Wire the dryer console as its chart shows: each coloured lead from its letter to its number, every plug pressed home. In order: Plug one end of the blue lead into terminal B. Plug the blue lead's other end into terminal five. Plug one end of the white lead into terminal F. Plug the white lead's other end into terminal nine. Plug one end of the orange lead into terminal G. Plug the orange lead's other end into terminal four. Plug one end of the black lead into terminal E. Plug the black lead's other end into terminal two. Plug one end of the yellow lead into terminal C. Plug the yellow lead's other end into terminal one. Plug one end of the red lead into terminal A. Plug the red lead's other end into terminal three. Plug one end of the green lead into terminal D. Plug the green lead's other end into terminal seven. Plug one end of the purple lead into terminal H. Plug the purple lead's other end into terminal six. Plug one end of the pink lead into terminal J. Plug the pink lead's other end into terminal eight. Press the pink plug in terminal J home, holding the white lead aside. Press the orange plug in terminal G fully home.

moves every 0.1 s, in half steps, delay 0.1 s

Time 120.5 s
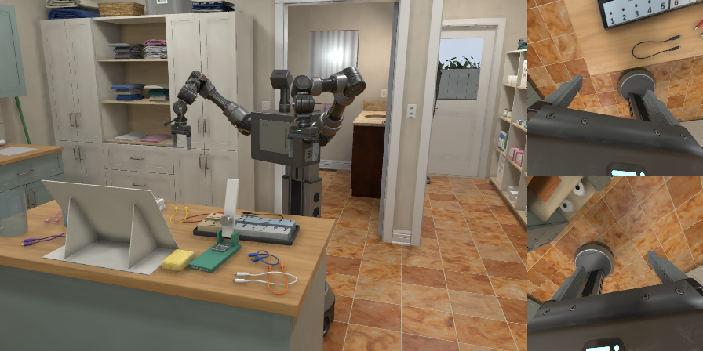C514 R390604811500600500426500567110e404517870 L539587669500600500426500567110e592513703

hold
B500500503
B500500509
B500500519
B500500528
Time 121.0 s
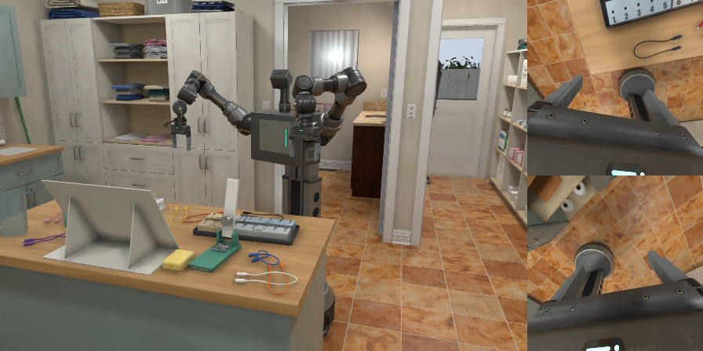C514 R390604808500600500424500566110e404517869 L542587669500600500425500566110e593513704

R503498497 L504500498 B500500538
B500500546
L504500500 B500500553
R500500500 B500500561
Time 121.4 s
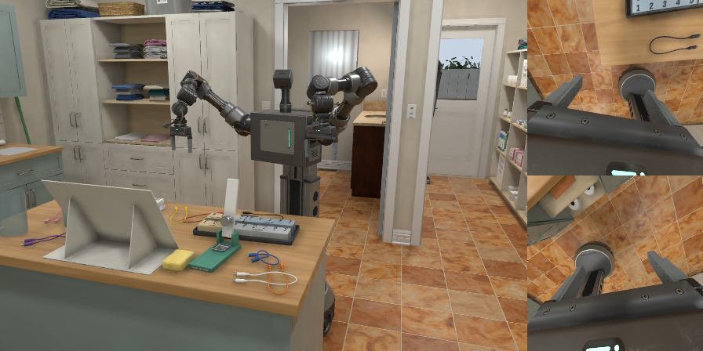C514 R394604791500600500417500556110e400517854 L561587671500600500417500556110e606513710

L503500501 B500500566
R502500499 B500500571
B500500575
R502500499 B500500580
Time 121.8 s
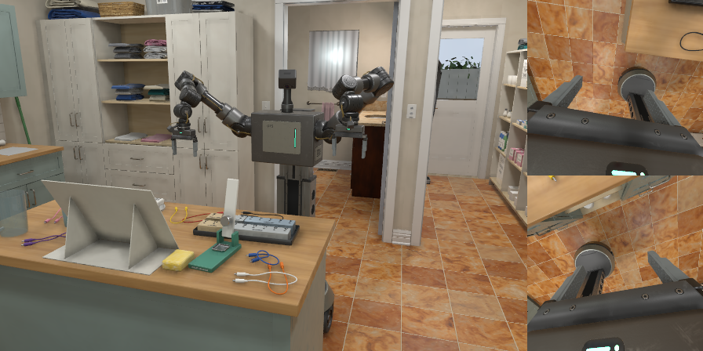C514 R404604762500600500408500538110e398517827 L592587679500600500408500539110e627513726

L503500501 B500500583
B500500583
B500500582
B500500581
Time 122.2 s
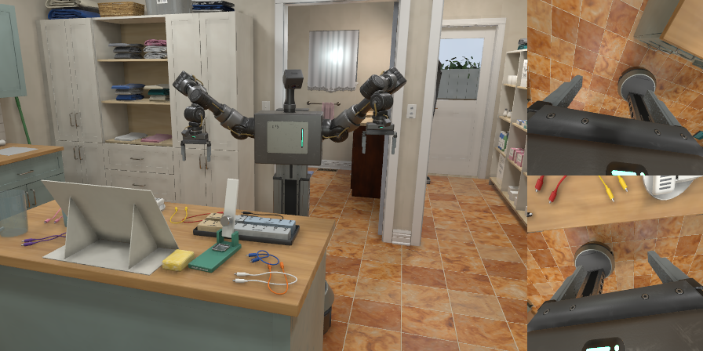C514 R424604732500600500401500515110e402517793 L627588697500600500401500515110e649513751

B500500578
B500500577
B500500572
L500500500 B500500566
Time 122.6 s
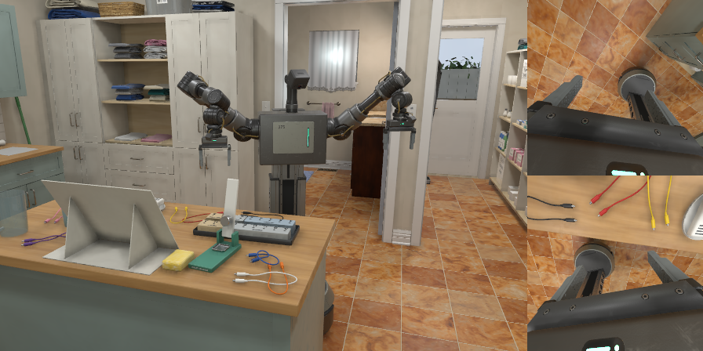C514 R449604708500600500400500491110e414517762 L655587721500600500400500491110e664513780

B500500559
B500500552
R496500502 L497498499 B500500545
L497498499 B500500537
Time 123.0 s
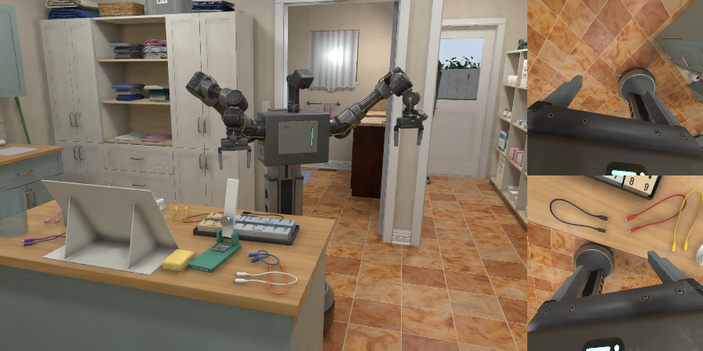C514 R471604695500600500403500474110e428517741 L671588743500600500403500475110e671513803

B500500528
L497500499 B500500518
R496500500 L497500497 B500500508
B504500502
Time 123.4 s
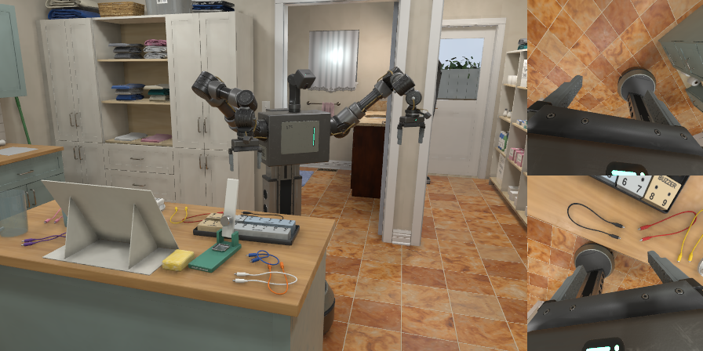C514 R481604690500600500406500467110e435517732 L677588753500600500405500467110e672513815

B514500500
B527500500
B539500499
B550500499
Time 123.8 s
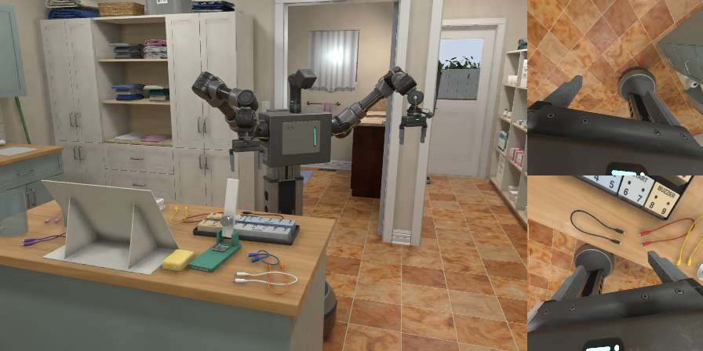C514 R482603684500600499406500467110e437517726 L679587746500600499405500467110e674513810

B557500500
B562500500
B564500500
B563500500
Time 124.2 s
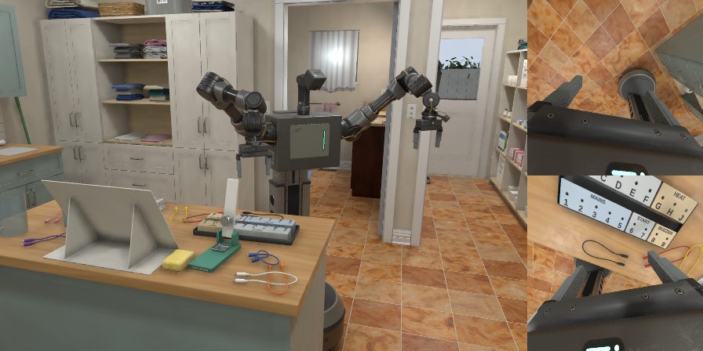C514 R491604659500600500406500467110e445517704 L687588721500600500405500467110e682513787

B561500500
B553500500
B545500500
B534500500
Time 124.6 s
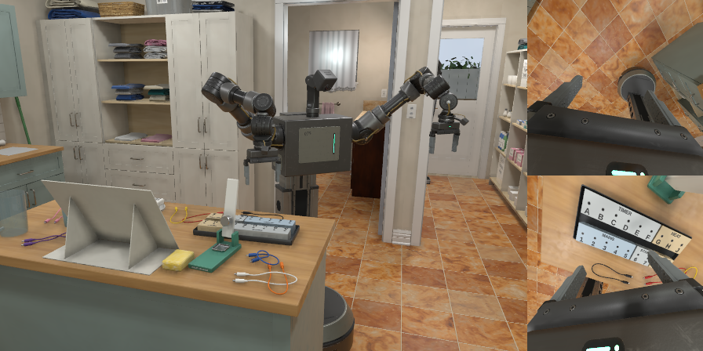C514 R499604635500600500406500467110e453517680 L696588698500600500405500467110e690513763

B521500499
hold
B501500493
B500500483
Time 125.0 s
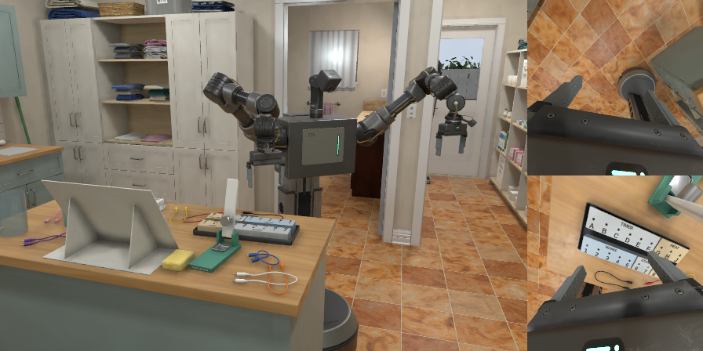C514 R501604629500600500405500467110e457517671 L698588690500600500405500468110e693513754

B500500470
R498504496 L497500493 B499500459
R497504497 L497500493 B500500449
B500500441
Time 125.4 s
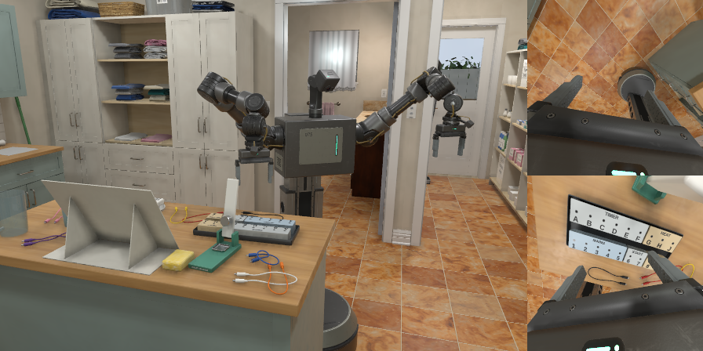C514 R488604636500600500403500477110e449517679 L690588677500600500403500477110e692513743

R497498503 B500500433
L498498501 B500500428
R498498501 B500500423
B500500420
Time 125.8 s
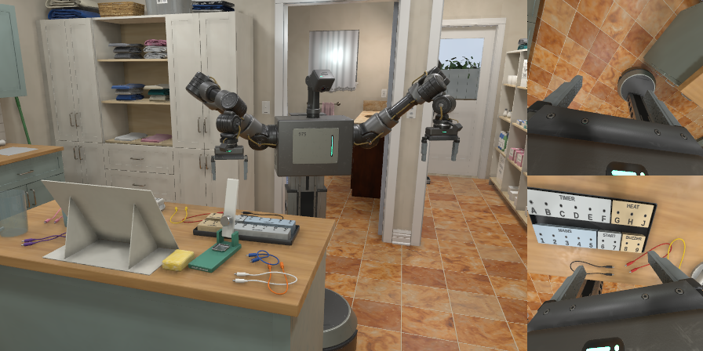C514 R463604653500600500400500497110e434518702 L669587653500600500400500497110e685513718

L497500499 B500500421
B500500421
B500500424
B500500429
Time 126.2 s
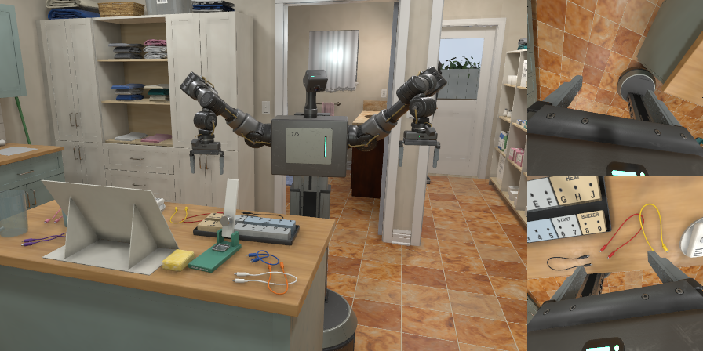C514 R439604678500600500402500520110e423518733 L639587630500600500402500521110e670513689

B500500438
L503500501 B500500444
R502500499 B500500454
L504500500 B500500464
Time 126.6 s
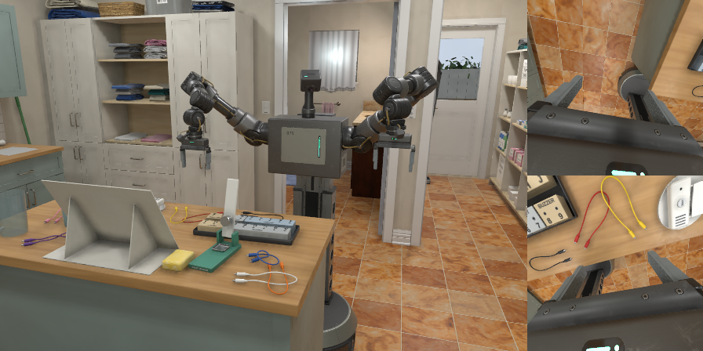C514 R425604701500600500407500538110e419518759 L613587618500600500407500538110e653513669

L504500500 B500500476
R504498498 B500500487
R503498497 L504502500
R503500497
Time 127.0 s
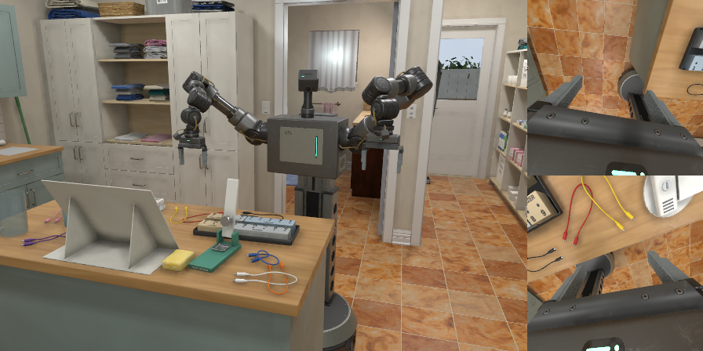C514 R421604710500600500410500544110e419517771 L604587615500600500410500544110e645513662

hold
hold
hold
R498498501496498502460 L499500498496500502460
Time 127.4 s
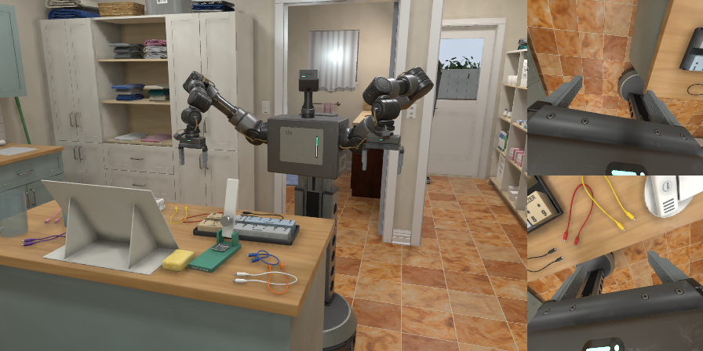C514 R422604709500600500410500543110e419517770 L604588615500600500410500544110e645513662

R497492499489494505460 L498502495489502505460e520500511
R496478495474488511460 L495506485473506514460
R492466492457480517460 L491508475455510522460
R490452491439470520460 L487508466437514532460
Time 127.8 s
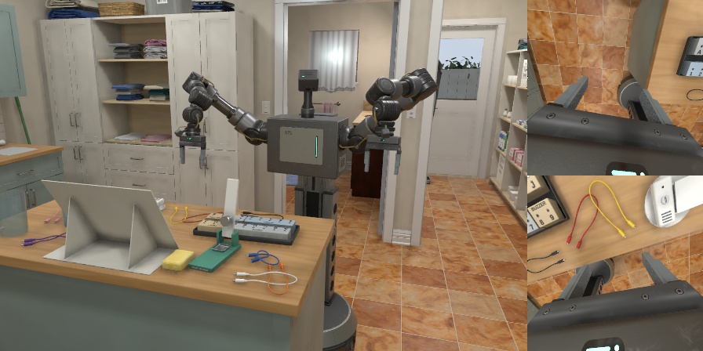C514 R420601708495599487407500537084e418518776 L603589612494599487411500546084e651514664

R489442490429466522473 L483506462426518536473
R488436488423464518500 L478504459421518539500
R490436487422464512500 L475502458422516541500
R492438486424466507500 L476502460425514539500
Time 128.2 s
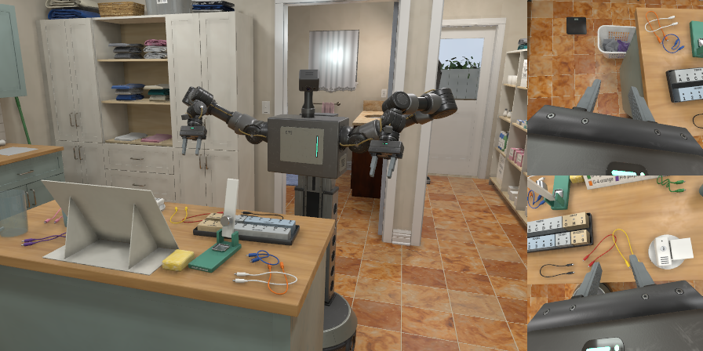C514 R419589706492578437401501513050e410537805 L600590604467575442417505555050e675532670

R496442486429468503500e472746525 L481500467431512537500
R500442489434470498500 L486498469433512536500
R501444493439470494500 L490498472433510536500
R511444491445470494500 L494498476434506533500e493746553
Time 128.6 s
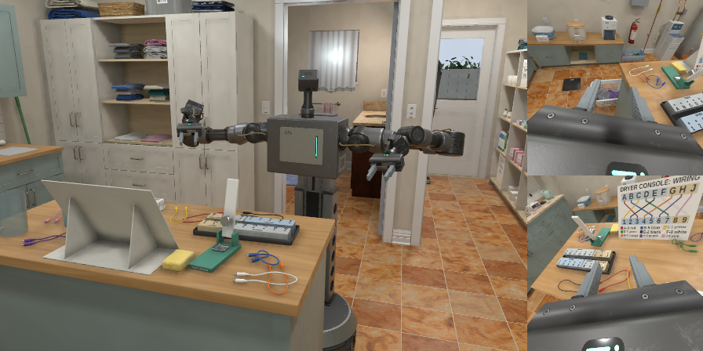C514 R418576704510537408401501489050e404586814 L596590597446528421420512559050e691574674

R532456477459472492500 L488500483436502524500e451742543
R549464463473472494500 L472502490438500512500e419722529
R552478460490478498500 L464502498454496494500e427638508
R548490466502486499500 L461504506472492482500e450568491
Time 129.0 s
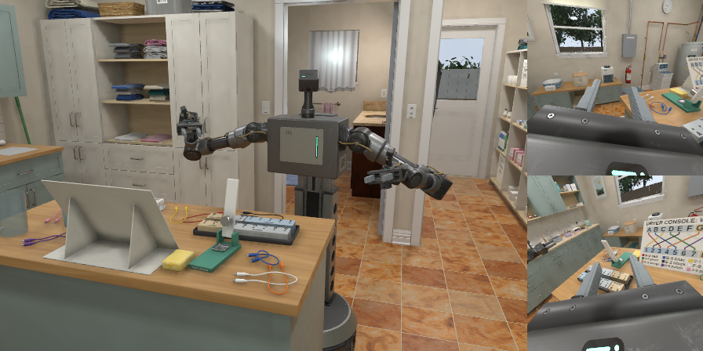C514 R425567698531512406405499469050e406604808 L592590594443486419419526552050e684620682

R544496472507490501500 L466502513484492474500e466530482
R544498472507490501500e486430497 L468504516486492473500e468526481
R542498471507490501500e486438489 L468506512488490473500
R537500471508492503500e486462467 L469506509491490474500
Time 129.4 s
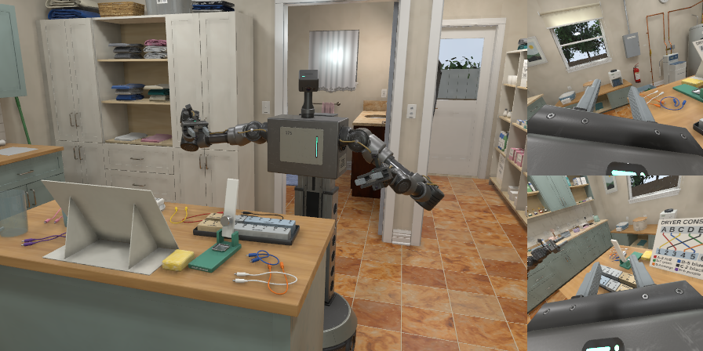C514 R435566692538516409408500462050e403592807 L585590597446486417423547542050e675631679

R534500472508494503500e484496444 L470506511494492472500
R533500475507494501500e484516428 L469504514494494472500
R535500476507492501500e486518419 L469504514494494472500
R533498475508492503500 L470504511495492474500
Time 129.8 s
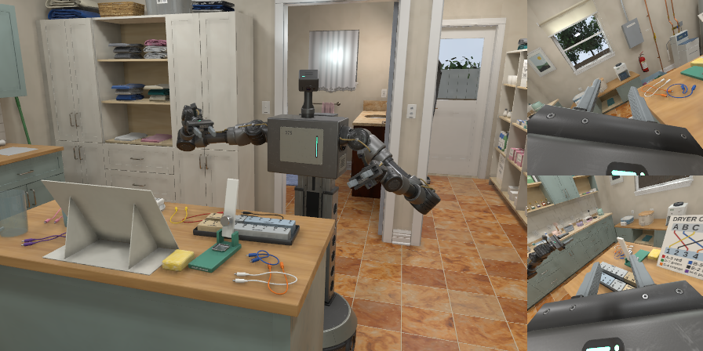C514 R443566686542521412410500457050e400589797 L578591599449493414432564535050e669633674

R533498475506494504500 L472504510497492473500e470500465
R535498476506494504500 L471506513497494473500e477488462
R535496476506492504500 L469504514496496471500
R535496476506492504500 L469506514496496471500
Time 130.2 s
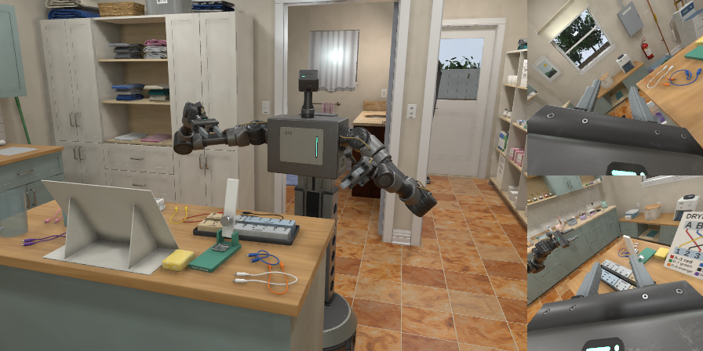C514 R450565681546526415412500452050e398590782 L572593601453500412444577530050e663633667

R535498476508492503500 L469504514496496471500
R533498477508494503500 L469506514497496473500
R533496477506494504500 L469504514497496473500
R533498477506492504500 L469504514497496473500e506378434
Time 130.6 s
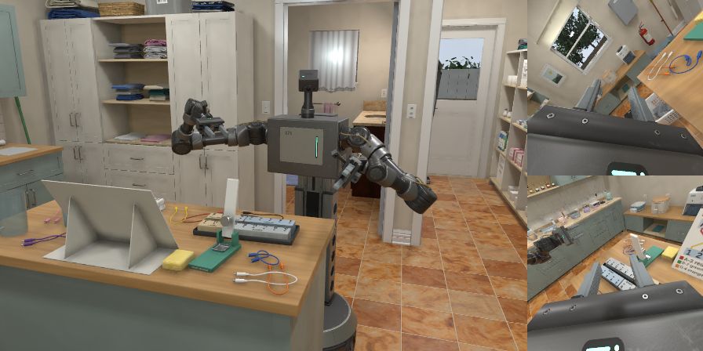C514 R457565676550531419415500448050e398587768 L565593604456507410460588526050e658626657

R533498475506492504500 L474506509499498472500e501386443
R531500476506492504500 L477512508501498471500e482434460
R532498477506492504500e508478459 L476514510501498471500e462476468
R532498477506492504500e507472466 L471508513500500474500e450494471
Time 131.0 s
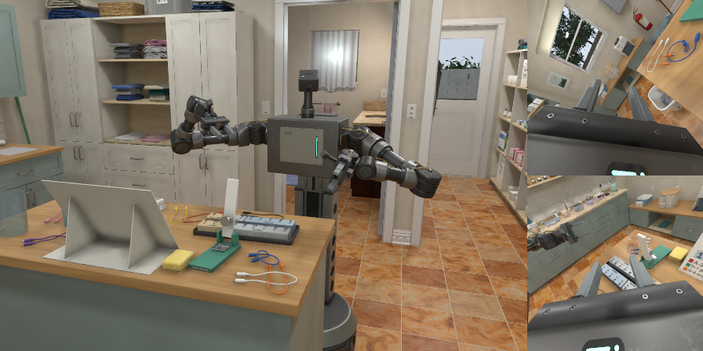C514 R464564670554536424418500443050e400584757 L560594606461514409478595524050e657606645

R532498477504492505500e507472466 L469506514500500474500
R534498474507492506500e513472459 L467508514500500470500
R560498457513484510500e521444434 L449516509500500450500
R587500434518476516500e544420400 L427528503500504426500
